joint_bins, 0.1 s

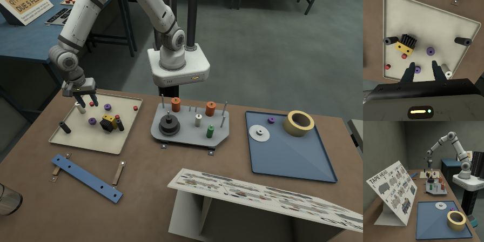R joints 55 28 102 1 50 -51, 363 -433 135, 1 1 -100, -8 -100 -1, 43. Torso joints 585. Base. Camera 980 -186 721, -59 16 -79, 24 97 2

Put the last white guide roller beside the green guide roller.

137 131 124 128 128 120 100 128 128 128 128
